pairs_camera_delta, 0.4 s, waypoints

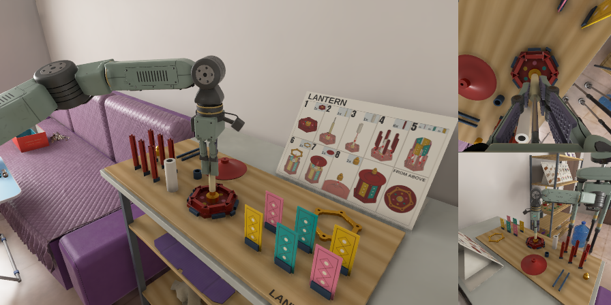R -47 37 734, 0 90 43, -27 42 -87, 16. Base. Camera 480, 0 -90 -43

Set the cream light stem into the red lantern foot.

position x=+0 y=+0 z=+0 rotation rx=+0.0 ry=+47.3 rz=+22.5 grip=-16
